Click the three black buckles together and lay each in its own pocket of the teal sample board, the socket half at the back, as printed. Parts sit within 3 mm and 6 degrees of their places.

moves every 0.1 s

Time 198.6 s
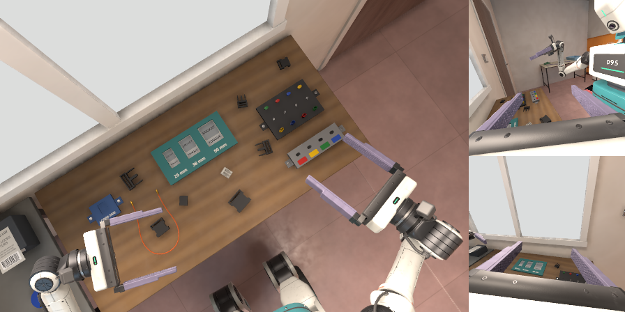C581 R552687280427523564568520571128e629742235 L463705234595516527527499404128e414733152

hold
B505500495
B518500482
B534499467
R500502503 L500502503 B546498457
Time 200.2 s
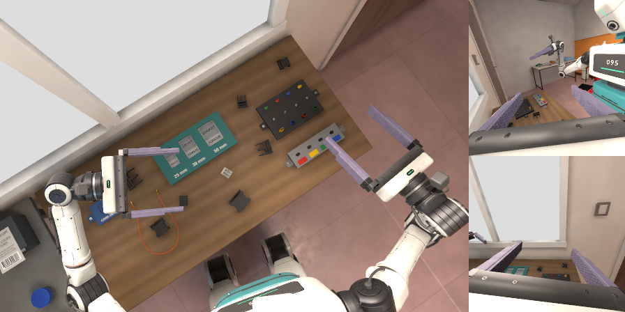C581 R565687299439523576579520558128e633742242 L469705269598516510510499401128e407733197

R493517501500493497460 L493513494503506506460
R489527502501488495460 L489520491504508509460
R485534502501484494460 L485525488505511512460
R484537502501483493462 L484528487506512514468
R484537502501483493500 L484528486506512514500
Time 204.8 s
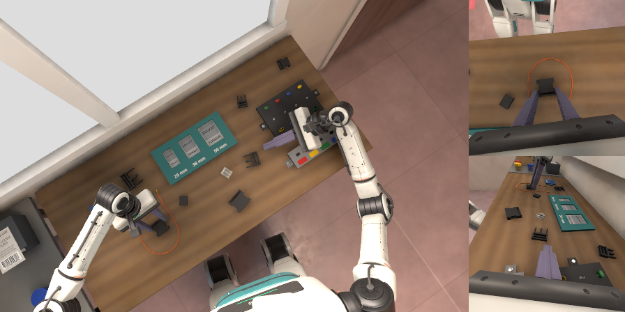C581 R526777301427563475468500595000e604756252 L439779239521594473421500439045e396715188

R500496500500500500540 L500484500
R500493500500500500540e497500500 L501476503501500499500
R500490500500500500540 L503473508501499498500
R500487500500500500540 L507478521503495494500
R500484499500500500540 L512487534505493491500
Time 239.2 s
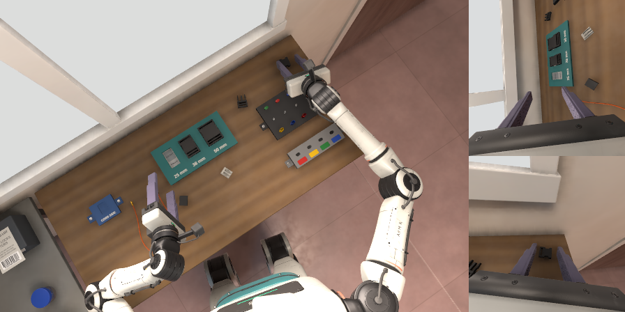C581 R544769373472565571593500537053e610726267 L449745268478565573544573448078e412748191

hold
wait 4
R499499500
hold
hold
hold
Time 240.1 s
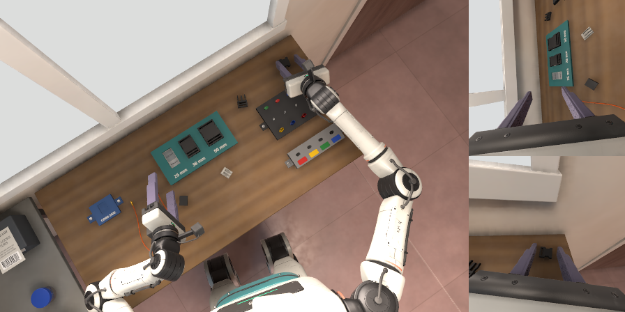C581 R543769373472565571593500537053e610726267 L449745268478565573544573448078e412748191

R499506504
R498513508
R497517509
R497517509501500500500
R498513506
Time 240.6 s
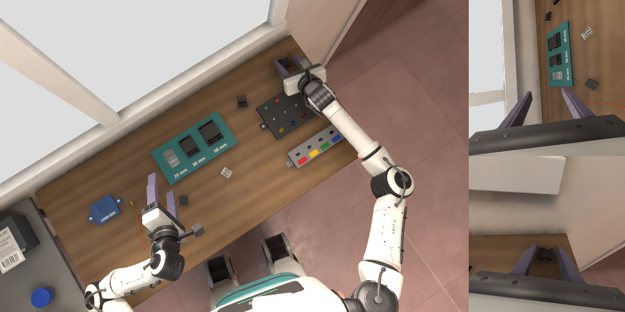C581 R542775377472564571593500537053e605729268 L449745268478565573544573448078e412748191

R499509504500500500460
R500504502500500500460
R499501500500500500460
hold
hold
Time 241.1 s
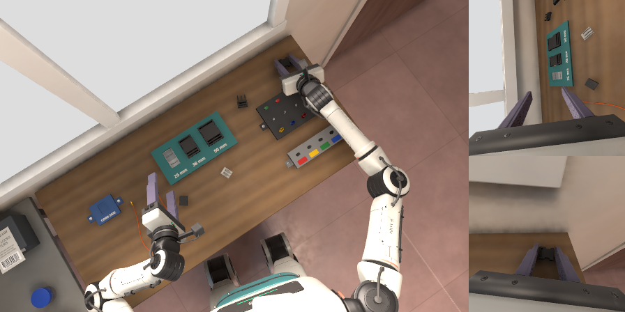C581 R542778378472564571593500537038e604730268 L449745268478565573544573448078e412748191

R500500500500500500490
R500500500500500500490
R500500500500500500490
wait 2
R500492500
R499484499 L499500500
R497478494
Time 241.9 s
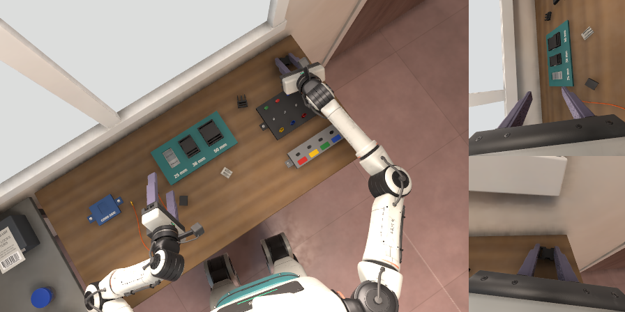C581 R541773377472564571593500537037e604728268 L449745268478565573544573448078e412748191

R492477486 L498499499
R484485474 L498499499
R477495463 L497499499
R475500457 L497499499e496496498
R474500456 L497499499
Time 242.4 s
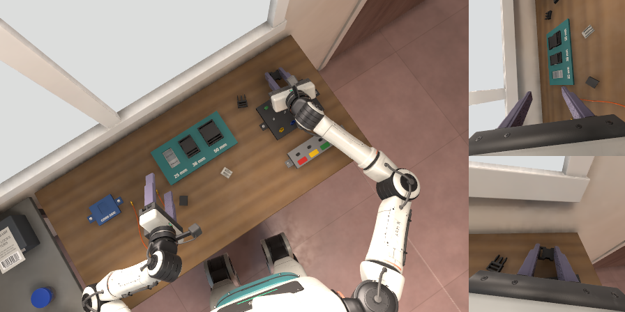C581 R531768360472564572593500537037e610728266 L447745268478565573544573448078e410747190

R474501457 L496499498
R473501457499501500500 L495499498
R473500457e493505501 L495498498
R474501457e491504502 L495498498
R474501457 L494498498
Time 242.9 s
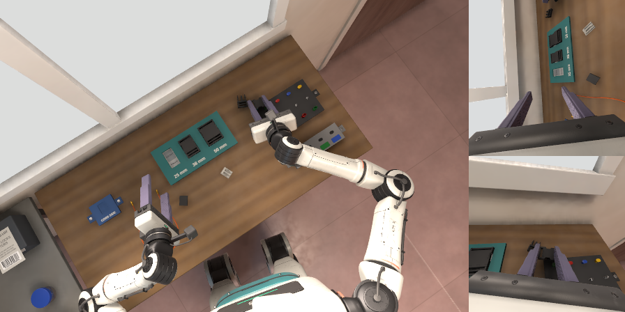C581 R517768336473564572593500536037e608732266 L445744267478565573544573448078e409746188

R473501457 L493498498
R473500457 L493497498
R474500457 L493497497
R474500457500501500500 L493498497
R474500457e470507504 L493498497
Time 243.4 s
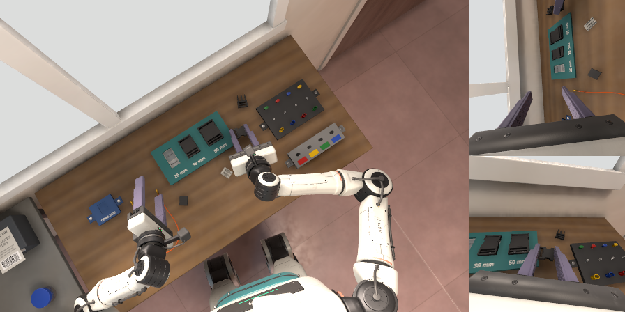C581 R502768312473564572594500535037e596738267 L441743266478565573544573448078e406745184

R474500457e468495508 L494498498
R474500457e466484511 L494497498
R474500457e463477512 L493497498
R474500457e457476509 L494498498
R474500457e453476505 L495498498
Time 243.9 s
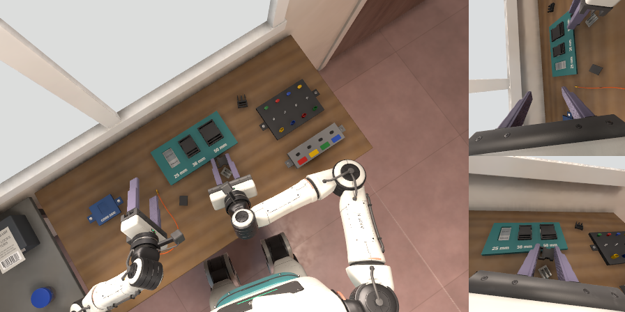C581 R488768288473564572594500535037e576730272 L438741264478565573544573448078e404744182

R474501457e451474501 L495498498
R475502459499501500500e450472497 L496499498
R478504463e454475493 L496499498
R485511475e467483492 L497499499
R493519488e483491495 L498499499
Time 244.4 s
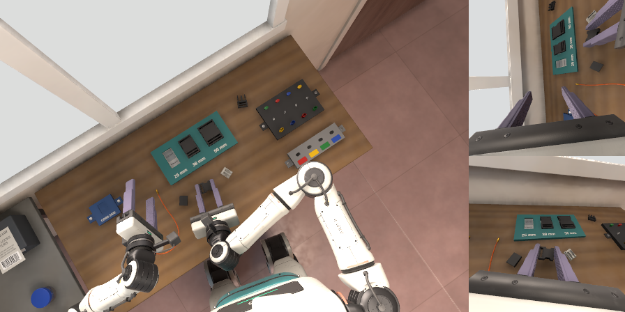C581 R477771270474564573594500534037e552717270 L435741263478565573544573448078e403744179

R498520496e492493498 L498500500
R499516499e494490499 L498500500
R500511500e495490499
R500506500e496492499
R500502500e499497500 L500499500
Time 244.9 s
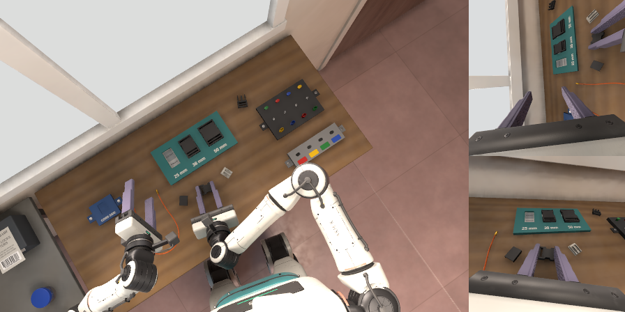C581 R477778269474564572594500534037e548713269 L435741263478565573544573448078e403743179

hold
hold
L500500500
R500500500500500499516
hold
R500500500500500500500
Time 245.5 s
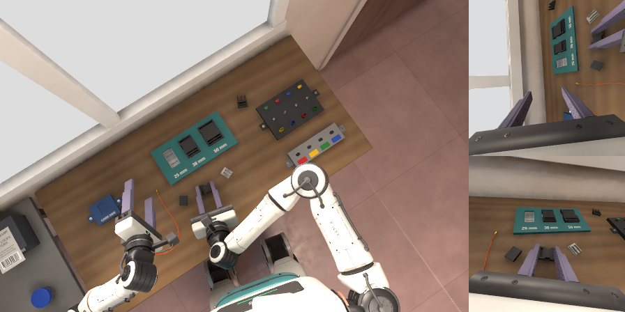C581 R477778269474564572594500534043e548713269 L435740263478565573544573448078e403743179

hold
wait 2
R500499500 L500501500500500500475
R500493500e498489500 L504502500499501498500
R500485501e498477501 L508504500497503496500
R503478506e504477503 L514508501495505492500
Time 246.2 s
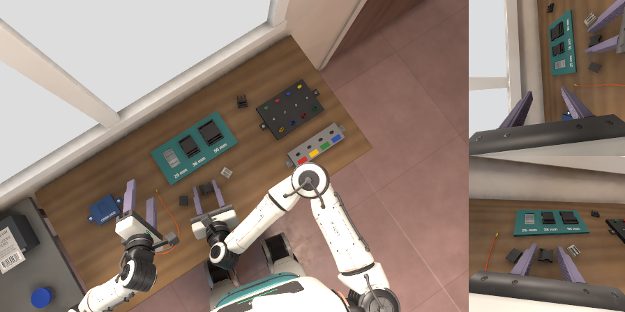C581 R477774270474564572594500534053e548708269 L436741263482567572545571445065e403744179

R506477513500501500500e512481505 L519511501494507489500
R512483526500502500500 L522513501494508488500
R518491537500503500500 L522513501494508487500
R521495542500504500500 L522513501493508487500
R521496543501504500500 L521512501493508488500
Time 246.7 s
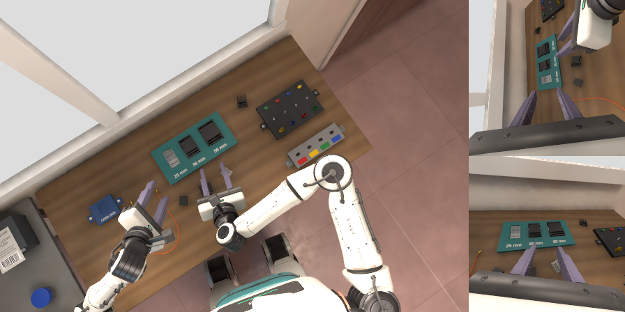C581 R484767285477564573595500530053e561701274 L448748264508577564550552431053e406748180

R521496544501504500500 L521513501493508488500
R521496544500503500500 L521513501493508487500
R521496544500503500500e531494503 L521512501494508487500
R521496544501504500500e525492501 L521513501494508488500
R521496544501504500500 L522513501493508488500
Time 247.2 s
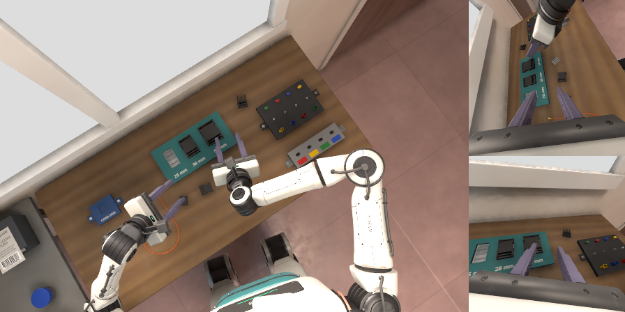C581 R495765307482564575597500524053e577698276 L458754264533579552549533419053e410753181

R521496544500503500500 L522513501493508488500
R522496543500503500500 L521513501493508488500
R520497542501504501500 L520514501493508487500
R516503536 L517517502494508487500
R511511527500502500500 L513519502494507489500
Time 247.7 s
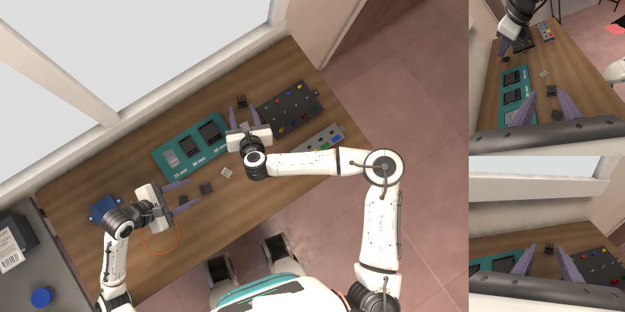C581 R506763330486563576598500518053e587698275 L470762265558574534541510409053e416758184

R505514516 L508517501495506492500
R501513508e495505501 L504513501497504494500
R499508502 L502507500
L500502500
hold
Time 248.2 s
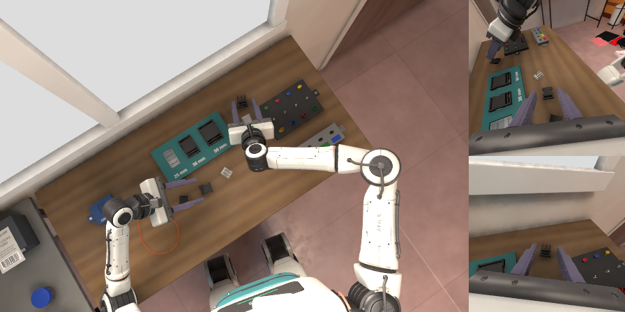C581 R508769337487563576599500516053e587701276 L473769266569568525534500406053e419760184

L499500500500500500500
hold
R500501501 L501501501
R500506504 L504507502
R499512507501500500500 L507513502
R498516509 L508517502
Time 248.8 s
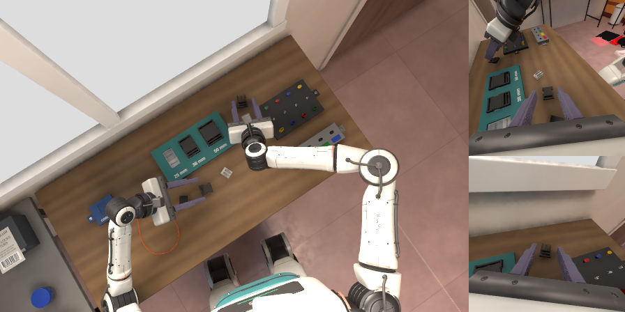C581 R507771338487563577599500516053e586702276 L474771266569568525534500406053e420761183

R499517509 L508518503
R500513507 L507514502499500500500
R500508504500499500460 L505509500499500500460
R499504501500499500460 L502504500500500500460
R499502500500500500460 L500501501501500500460
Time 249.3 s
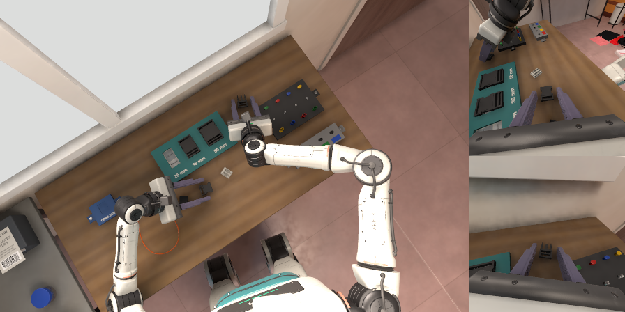C581 R507777341487563577599500517049e584706276 L478778267569568524534499406040e422763182

R499500500500500500460 L499500501500500500460
R500499500500500500468
hold
hold
R500500500
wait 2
R500492500500497500500 L500498500
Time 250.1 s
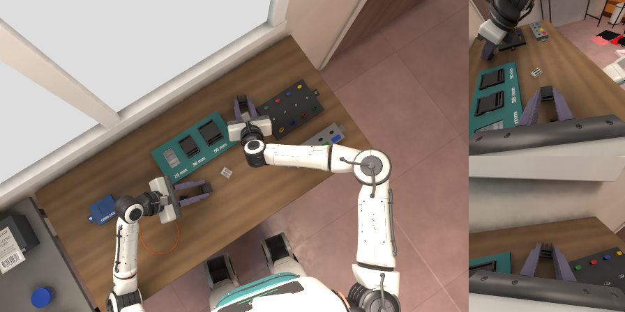C581 R507777341487563577599500517032e584706276 L477778267569568524534499406032e422763183

R500484499501492499500 L500496500501501500500
R499477493501487498500e522482497 L500493500502502500500
R498475486502484498500e525480496 L500490500502503500500e496497505
R497480474502482498500e528483494 L500487500502504500500
R496487465502482498500 L500484500503505500500
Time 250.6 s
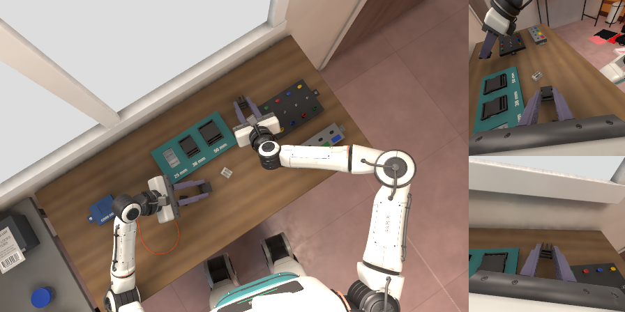C581 R506766335470561573591496541032e596698274 L477773267570568523530502405032e421761185

R495492461501482497500 L501484501503505500500
R494491461501482497500 L500482504504505500500
R495491460502481498500e521492492 L499482505503506500500
R495491460502481498500e521491491 L499481506503506500500
R495491461501481498500e518492491 L499481508503505500500
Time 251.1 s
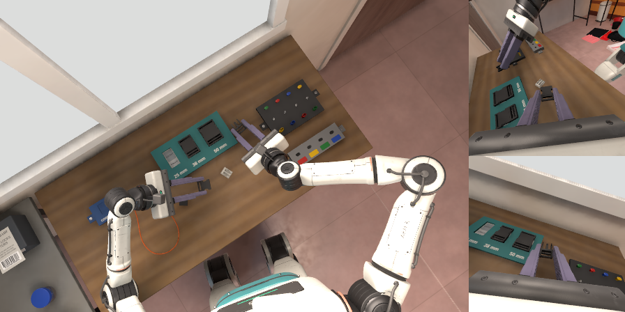C581 R503761313449560561572490569032e608694270 L477764269572566520519508402032e420757191

R495492461501482498500e517491491 L500481509504505500500
R495491460502482498500e515491491 L500481509504505500500
R495492460502481497500e516498491 L501484507503505500500
R494491461501481497500 L503487506503505500500
R495490461501482498500 L504492504503505500500
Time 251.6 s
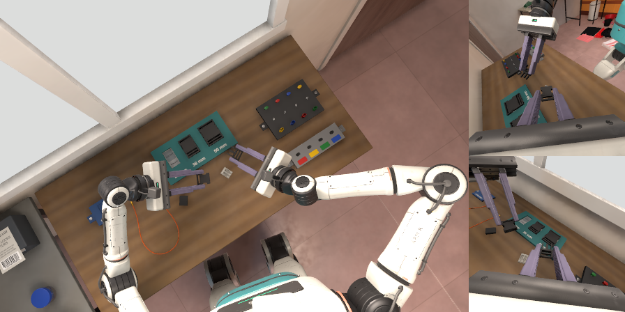C581 R501756291433561542543485589032e617691265 L477754273574565517510514402032e421752199

R495491460502482498500 L505496502504505500500
R494492462502481498500 L506498501504505500500
R491495472501481497500e498486498 L506499501503504500500
R488497483501483497500e491483501 L505500500502503500500
R489499492501486498500e488483501 L504501500501502500500
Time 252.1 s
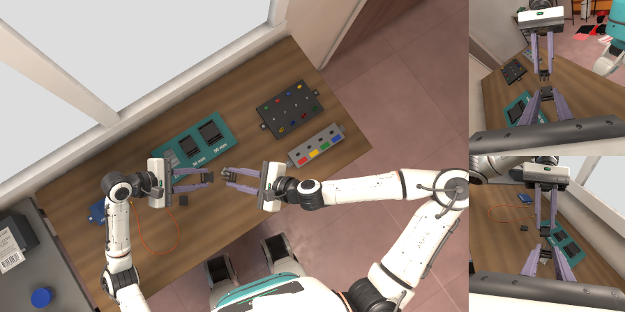C581 R497753274425564520510481598032e617683263 L480753274575564515502520402032e422750201

R491499498501490499500e490487501
R495499501501495500500e494493501 L501499500500501500500
hold
R500500500
hold
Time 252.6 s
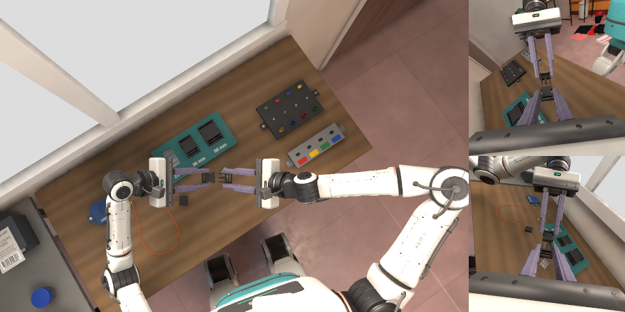C581 R494752274424564514500479598032e614680263 L481753274575564513500520402032e423750202

hold
R499500501
R498500501e500503501
R497500500e500506502
R495500500e499509504
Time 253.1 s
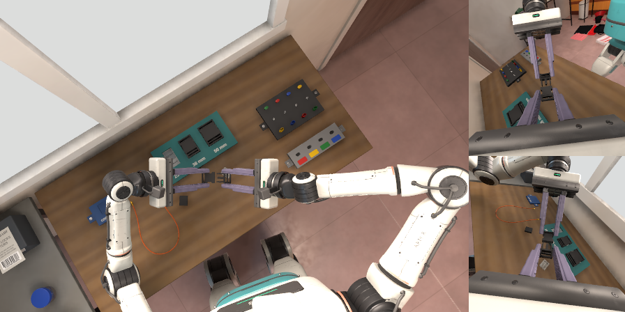C581 R493752274424564514500479598032e614681264 L481753274575564513500520402032e423751202

R495500500
R495500500
R494500500
R494500500
R496500500
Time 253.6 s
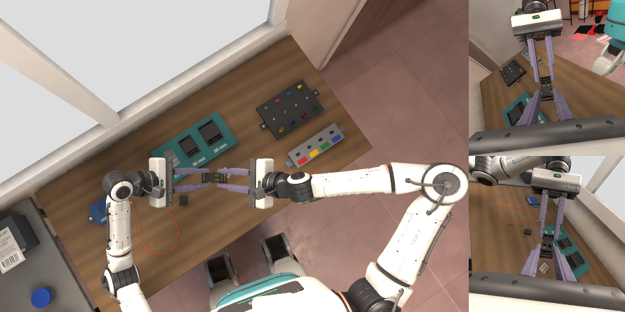C581 R490752274424564514500479598032e612683266 L481753274575564513500520402032e423750202

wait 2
R500500500
hold
R499500500 L501500500
R498500500 L502500500
R497500500 L504500500
R496500500 L505500500
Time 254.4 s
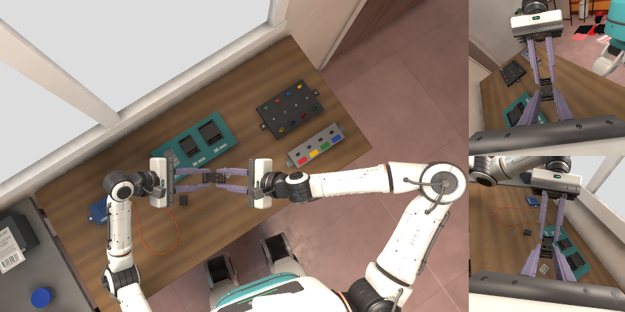C581 R489752274424564514501479598032e611683266 L482753274575564513500520402032e423751202

R494500500500499501500 L506499500500500499500
R493499499500499502500 L507498500500500498500
R490497499500499503500 L511496499501501496500
R487496499500499504500 L515495499501502495500
R486496498500498505500 L518495498501502494500
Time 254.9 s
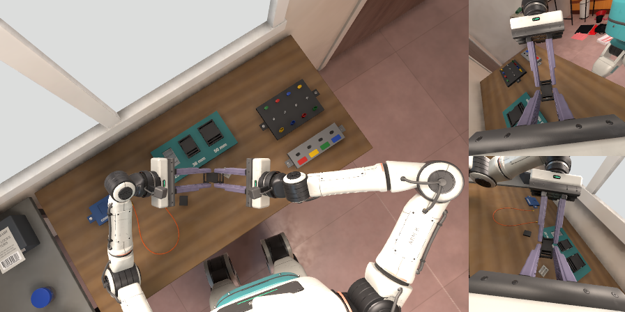C581 R488752274424564514500479598032e609684267 L482753274575564514500520402032e423751202

R486496499 L519495499
L520495498
R485497498
R488498498500499504500 L518497498
R493499499500499502500 L513498499501502496500
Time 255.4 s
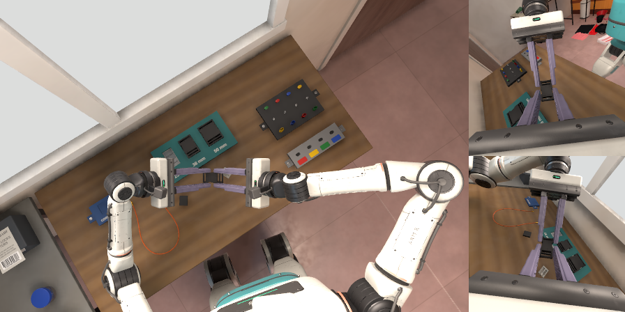C581 R488752274424564514501480598032e610684267 L482753274575564514501521402032e423751202

R498500499500499501500e498499500 L508500500500502498500
R502501499500500500500e500497499 L502502500500501500500
R503502499 L498502499
R502502499500499499500
hold
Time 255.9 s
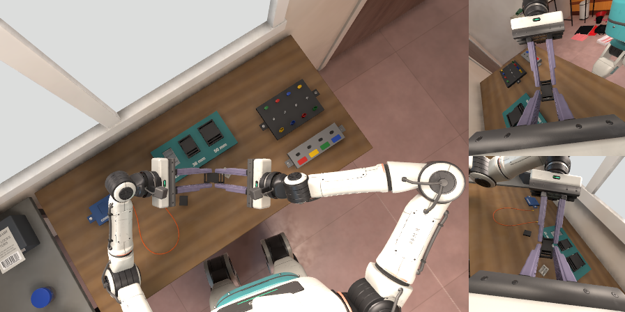C581 R488753274424564514501479598032e610683267 L483753274576564514501521402032e423751202

L497501500
hold
L497501500500501501521
hold
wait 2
L498500500500500501500
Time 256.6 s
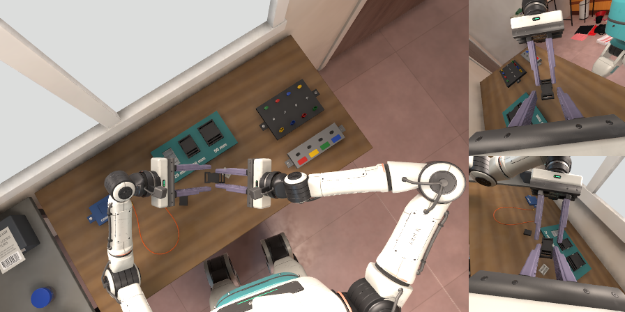C581 R489753274425564514500479598032e610683267 L482753274576564514500521402053e423751202

hold
R497501502499502500500 L495498499
R491504504498506501500 L486494498
R483507507498511502500 L474490497e484489495
R476510511497515502500 L463487495e476482491
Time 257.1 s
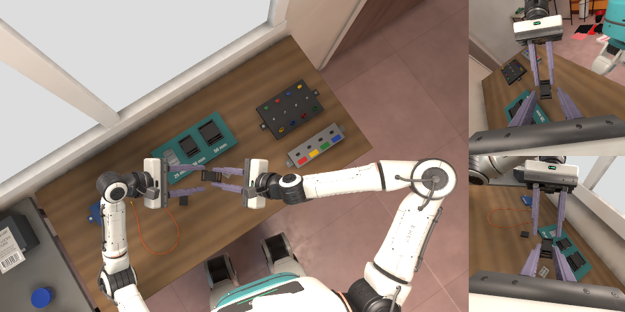C581 R485754275426564519509482598032e606687269 L476751273575565514500521402053e419748201

R471510513495518503500 L455486490e471479486
R469510513495519503500 L452486485e470478481
R470511513496519503500 L452488483e470476477
R471510512496519503500 L451488482e472475476
R471511512495519503500 L456489484e478477480
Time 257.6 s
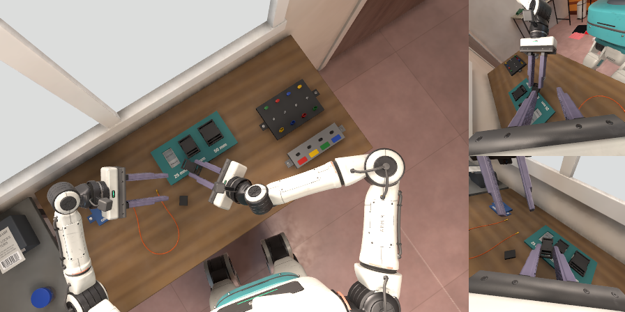C581 R469760282433563538543491590032e585700276 L450744266575564514501521402053e403736190

R470511513495519503500 L466492487e485482486
R471511513496519503500 L479495492e491488491
R471512513496518503500 L491498497
R475513511496518503500
R482516507496518503500
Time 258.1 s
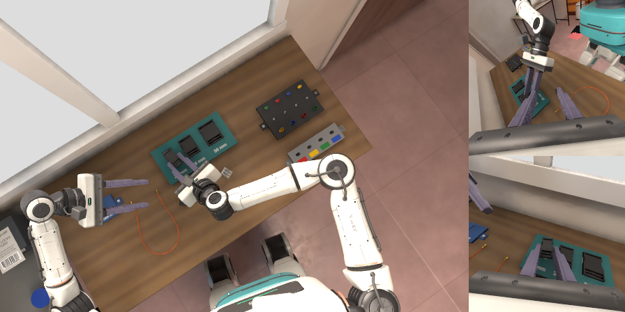C581 R453767289446564554572502570032e561710273 L440741262575564514500521402053e399730185

R489515504496516503500
R496513502497512502500
R500509500498507501500
hold
R500501500
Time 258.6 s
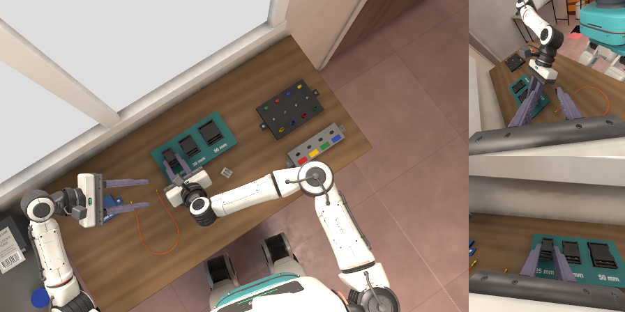C581 R450773290455566560584507554032e552716270 L440741262575565514500521402053e399730185

hold
hold
R500503500
R500505500e499497500
R500505500e499498500
R500503500500500499500e498502499
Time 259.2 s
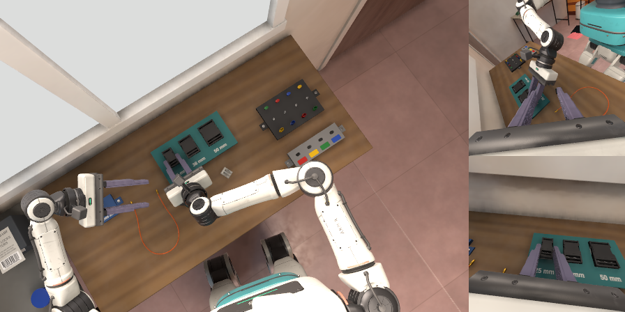C581 R450775290455566560583507555032e552715270 L440741262575565514500521402053e399731185

R501503501e498502499
R501502503502500499500
R500502502504500498500
R500502500506500497500 L500500500
R500502500
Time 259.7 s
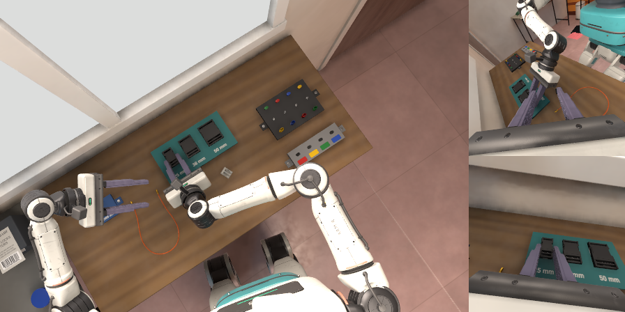C581 R450776291457563564584501555032e549716269 L440741262575564514500521402053e399730185

R500502499502500499500
hold
hold
R500501500500500500513
hold
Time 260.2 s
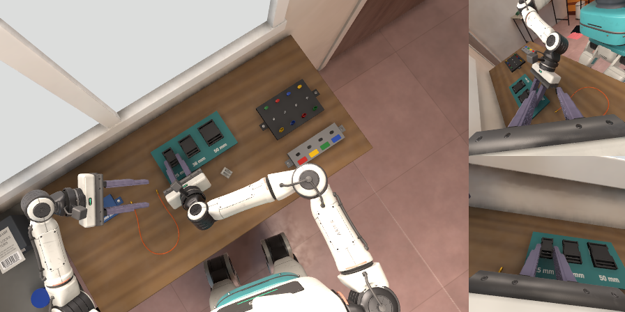C581 R450776291457563565584500555034e549716269 L440741262575565514500521402053e399730185

hold
hold
R500500500
R500494500
R500485499
R501474496
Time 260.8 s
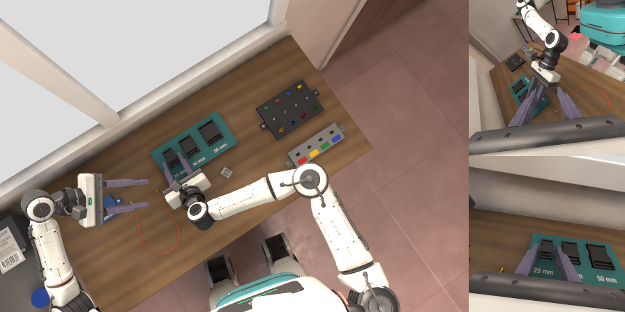C581 R450773290458563565584500555045e549714269 L440741262575564514500521402053e399730185

R503467491
R505465485
R507466481
R506473483e499483501
R504482489e500486500
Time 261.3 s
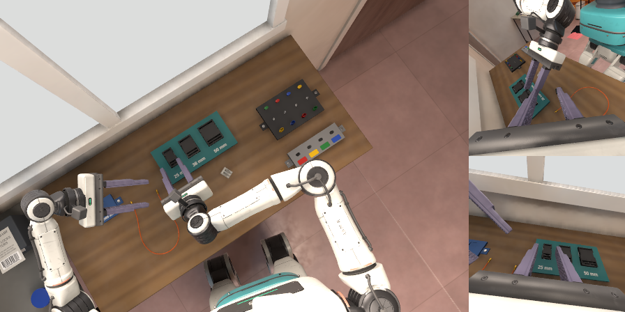C581 R453756283457563565584500555045e550705270 L440741262575564514500521402053e399730185

R502491494
hold
hold
hold
hold
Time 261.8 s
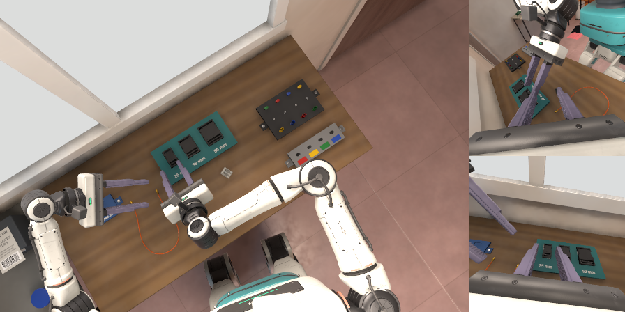C581 R454753281458563565584500555045e549704270 L440741262575564514500521402053e399730185

hold
hold
hold
hold
hold
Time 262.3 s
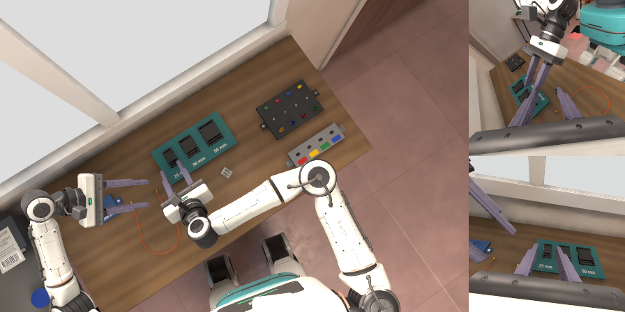C581 R454753281458563565584500555045e549704270 L440741262575565514500521402053e399730185

done
